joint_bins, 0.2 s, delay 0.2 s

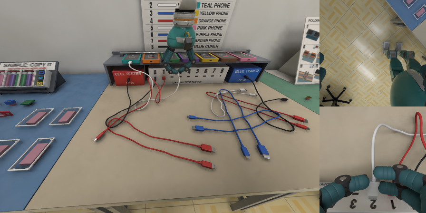R joints 72 90 -80 112 86 -69 -11, 400 -396 96, 6 -6 -100, 62 79 -1, 7, tips 0 -13 130, 12 9 130, -12 14 132. L joints -3 145 30 86 -36 101 -69, 346 331 490, 0 0 -100, 0 -100 0, 126, tips 0 75 145, 12 -74 147, -12 -74 147. Torso joints 487. Base. Head -46 39. Camera 168 -61 255, 54 -56 -63, -72 -70 0

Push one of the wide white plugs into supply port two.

128 120 119 114 126 137 120 0 128 128 127 128 128 128 128 128 128 129 128 128 128 128 128 128 255 128 128 128 128 128 128 128 128 128 128 128 128 128 128 128
